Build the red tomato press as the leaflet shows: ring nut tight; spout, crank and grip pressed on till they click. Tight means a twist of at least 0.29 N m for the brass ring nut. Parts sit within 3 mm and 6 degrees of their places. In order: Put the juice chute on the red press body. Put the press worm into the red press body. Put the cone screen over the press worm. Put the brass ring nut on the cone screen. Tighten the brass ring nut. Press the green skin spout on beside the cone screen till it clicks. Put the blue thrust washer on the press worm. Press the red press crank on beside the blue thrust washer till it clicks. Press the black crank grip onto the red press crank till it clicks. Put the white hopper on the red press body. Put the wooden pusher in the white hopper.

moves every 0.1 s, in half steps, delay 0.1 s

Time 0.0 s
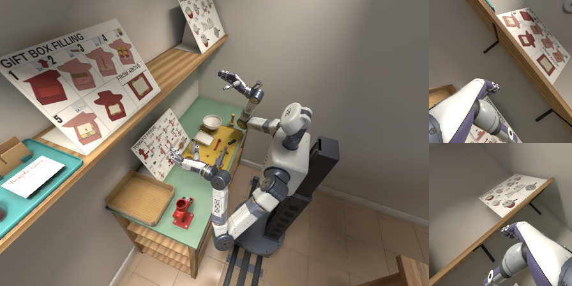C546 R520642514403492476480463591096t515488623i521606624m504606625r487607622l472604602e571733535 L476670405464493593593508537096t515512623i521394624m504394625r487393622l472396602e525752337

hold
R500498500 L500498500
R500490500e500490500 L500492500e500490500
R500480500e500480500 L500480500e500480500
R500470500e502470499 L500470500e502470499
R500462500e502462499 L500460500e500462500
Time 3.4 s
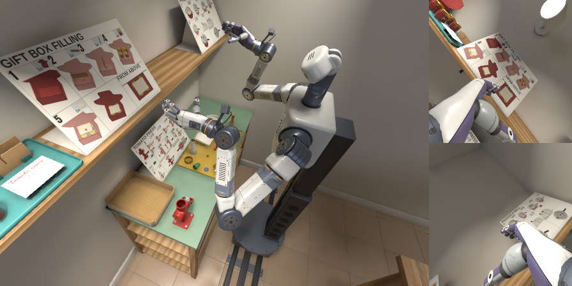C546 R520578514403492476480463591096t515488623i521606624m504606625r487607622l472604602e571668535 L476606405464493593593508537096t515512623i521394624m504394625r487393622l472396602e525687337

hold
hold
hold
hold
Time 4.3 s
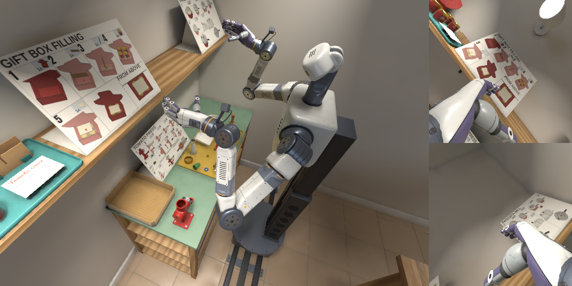C546 R520578514403492476480463591096t515488623i521606624m504606625r487607622l472604602e571668536 L476605406466493594593508535096t515512623i521394624m504394625r487393622l472396602e525687337

L515498537503520496500e493494499
L521498545503526496500e493490494
L527498552505532496500e492488493
L531500556507536492500e493492499
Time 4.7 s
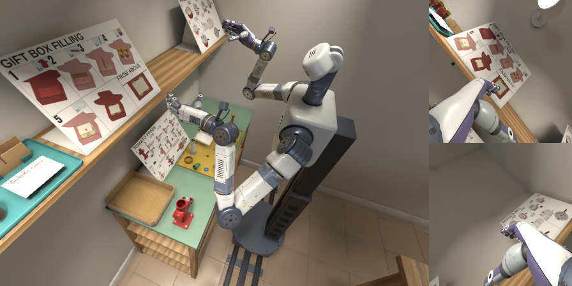C546 R520578514403492476480463591096t515488623i521606624m504606625r487607622l472604602e571668536 L480605413479491597598505521096t515512623i521394624m504394625r487393622l472396602e524686337

L537500560509540491500e491490500
L543498563510544489500e489488501
R500500500 L551496565513548485500e488486499
L553492561515550480500e487484500
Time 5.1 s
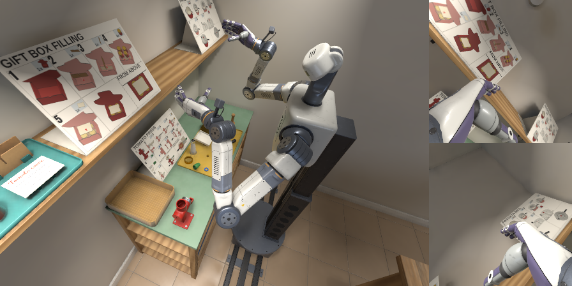C546 R520578514403492476480463591096t515488623i521606624m504606625r487607622l472604602e571668536 L489604425505486599600498494096t515512623i521394624m504394625r487393622l472396602e522683337

L555492556517552476500e488484497
L555488551520554473500e488484497
L553484546522554467500e486482498
L548480539523554460500e487480500
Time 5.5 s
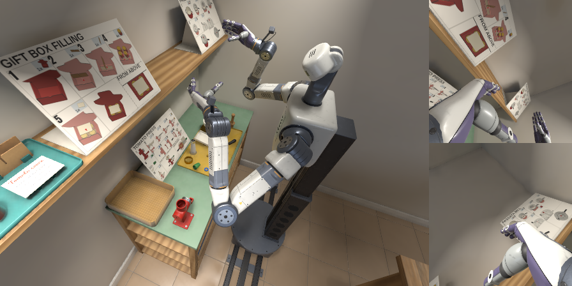C546 R520578514403492476480463591096t515488623i521606624m504606625r487607622l472604602e571668536 L501602436535471589590485460096t515512623i521394624m504394625r487393622l472396602e519680337

L540478532525552455500e486480498
L527474525524550449500e486478498
L511474519525546441500e486478498
L495474518525544435500e486478498
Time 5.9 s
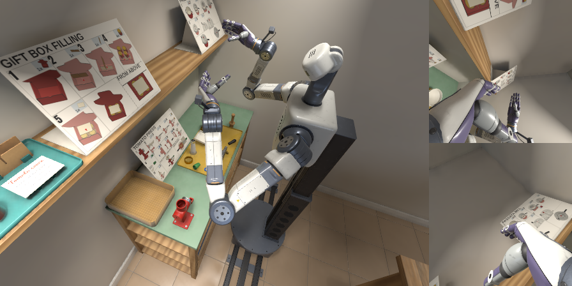C546 R520578514403492476480463591096t515488623i521606624m504606625r487607622l472604602e571668535 L508596441548444567564470429096t515512623i521394624m504394625r487393622l472396602e516676337

L477480517523538432500e486478498
L460486519520534426500e485476501
L448496520518528421500e487476500
L436508524514524418500e487476500
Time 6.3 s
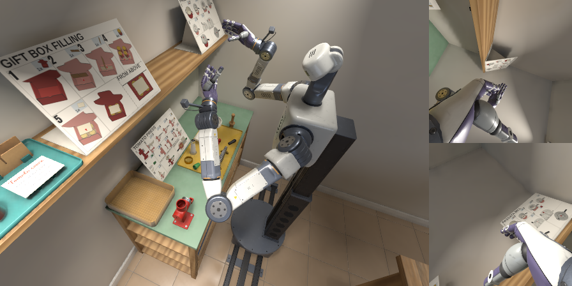C546 R520578514403492476480463591096t515488623i521606624m504606625r487607622l472604602e571668536 L503592443529417547527460412096t515512623i521394624m504394625r487393622l472396602e514672337

L429522527508520419500e487476500
L427534533505518418500e487476500
L429548538502516420500e486474502
L433562541496514422500
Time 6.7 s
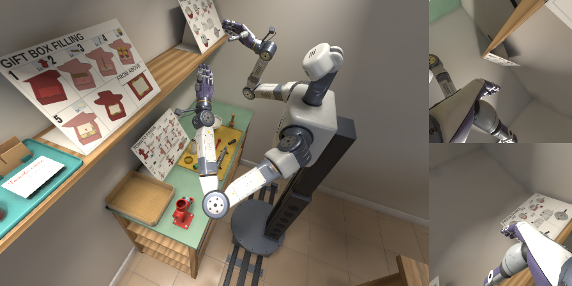C546 R520577514403492476480463591096t515488623i521606624m504606625r487607622l472604602e571668536 L488596449487409540493461408096t515512623i521394624m504394625r487393622l472396602e511668338

L440574542493512424500
L449582542488510424500
L458592542486508425500e486474504
L464602541483508426500e488476503
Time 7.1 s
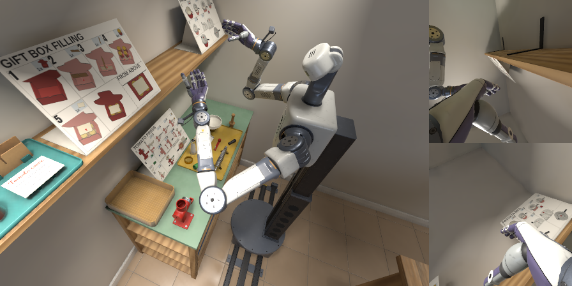C546 R520578514403492476480463591096t515488623i521606624m504606625r487607622l472604602e571668536 L475611457448429547467466412096t515512623i521394624m504394625r487393622l472396602e509663338

L472610540479508428500e489480505
L480614532478506431500e488472503
L490616525475504432500e490476502
L495616518474502435500
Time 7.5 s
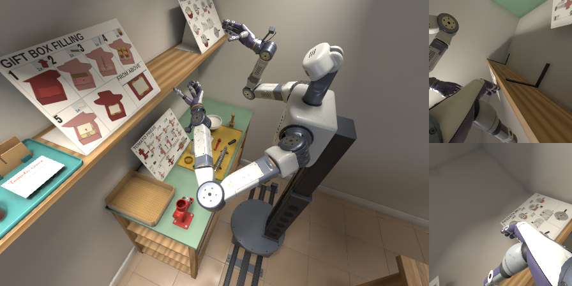C546 R520578514403492476480463591096t515488623i521606624m504606625r487607622l472604602e571668536 L469634465425466557449475418096t515512623i521394624m504394625r487393622l472396602e507660339

L502616513473500438500e491480504
L504616505472498440500e491480504
L505612497470496446500e491480504
L503608488469496448500e491476504
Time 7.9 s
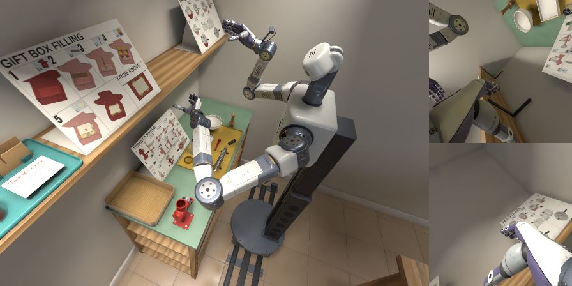C546 R520578514403492476480463591096t515488623i521606624m504606625r487607622l472604602e571668536 L469658466419510558441483421096t515512623i521394624m504394625r487393622l472396602e505656340

L502604481468494451500e492480506
L501598473465492455500
L501594469465492459500
L496584464465492464500
